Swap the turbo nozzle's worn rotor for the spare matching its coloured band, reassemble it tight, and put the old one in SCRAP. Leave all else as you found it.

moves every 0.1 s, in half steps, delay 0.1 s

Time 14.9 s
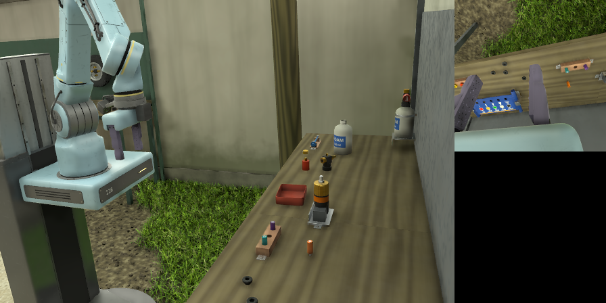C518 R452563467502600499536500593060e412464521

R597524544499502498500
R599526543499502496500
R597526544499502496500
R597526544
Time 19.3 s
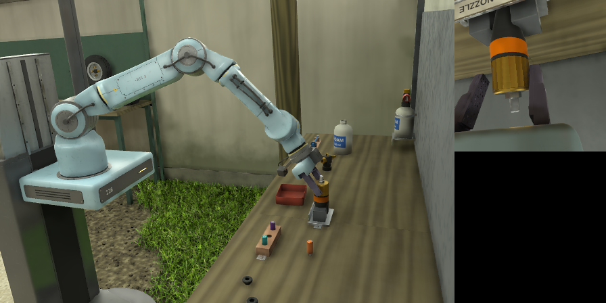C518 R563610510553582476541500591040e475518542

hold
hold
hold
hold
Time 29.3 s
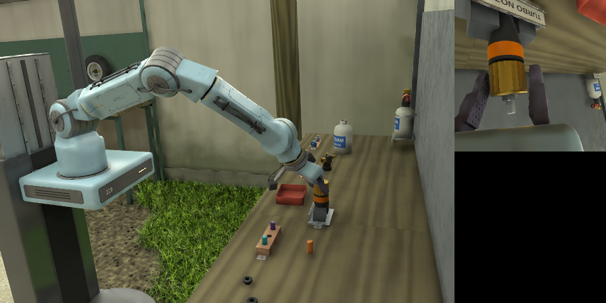C518 R559610512552582524457500590047e464524498

R531502506
R517502487
R492500477
R471500477
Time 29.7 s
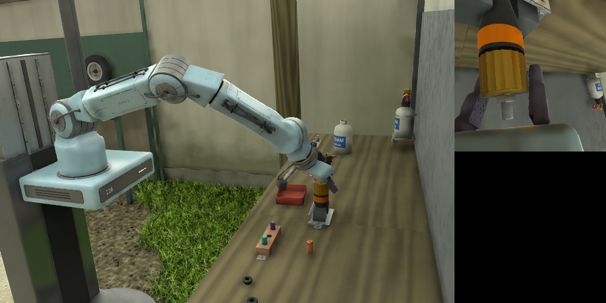C518 R562610512551582525456500590045e466527499

R461498471
R460498476
R469500492
R481500514
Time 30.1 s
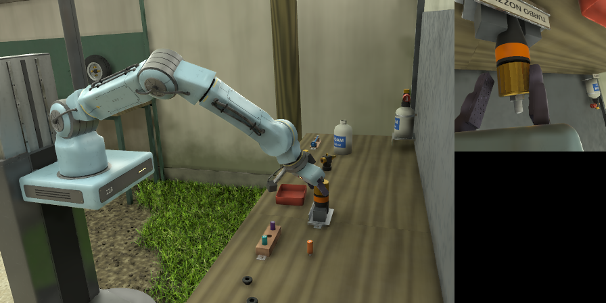C518 R555610508552582525457500590045e461523494

R507500527
R530500525
R541500528
R540500526
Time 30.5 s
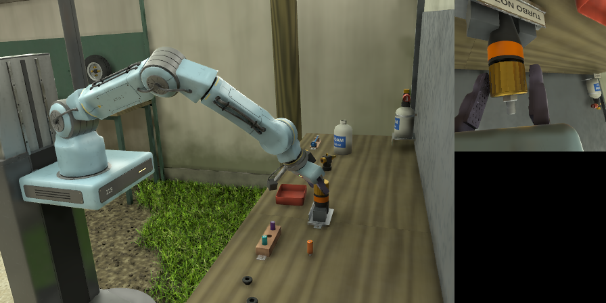C518 R559610512552582524457500590047e464524498

R531500508
R517502487
R494500477
R471500477
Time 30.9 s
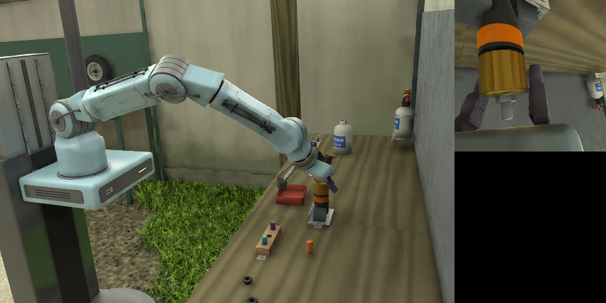C518 R562610511551582525456500590045e466527499

R459500472
R460500476
R469500494
R483500515
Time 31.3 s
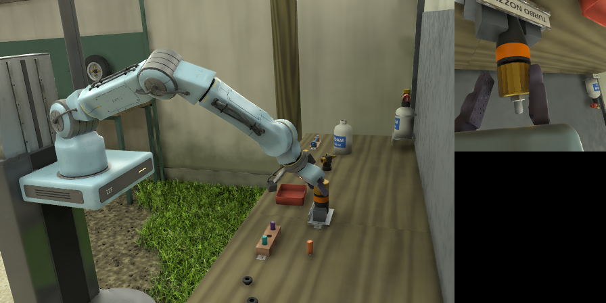C518 R555610508552582525456500590045e461524495

R507500527
R529500523
R540500526
R538500525
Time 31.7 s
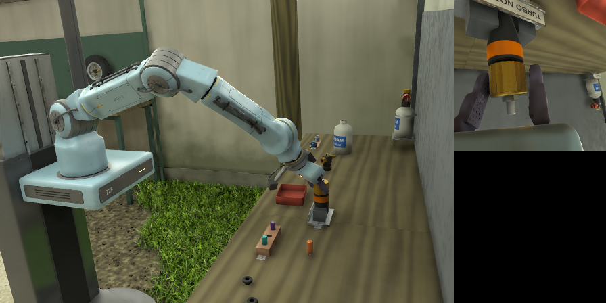C518 R559610512552582524457500590047e464524499

R529500507
R517502485
R492502477
R469500484
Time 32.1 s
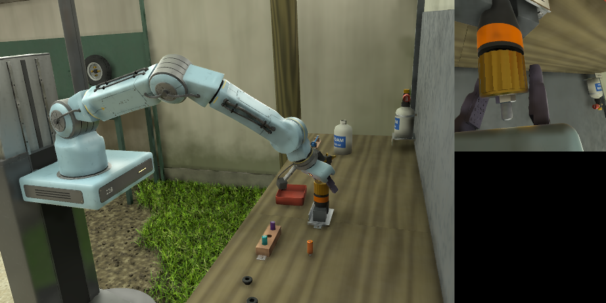C518 R563610511551582525456500590045e466528500

R474500488
hold
hold
hold
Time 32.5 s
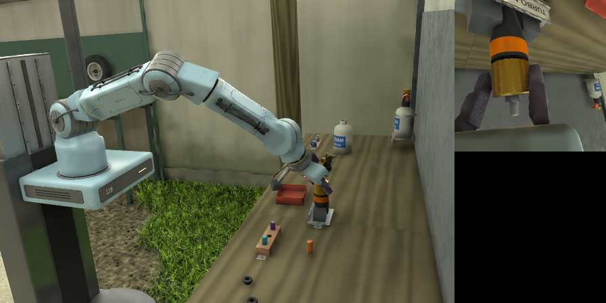C518 R559610510552582525457500590045e463525497

R485498490
R470498481
R472498495
R484498517
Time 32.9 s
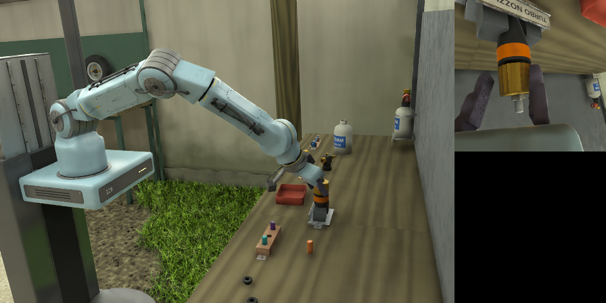C518 R554610508552582525457500590045e460522494

R507500527
R529500523
R541502528
R540502526
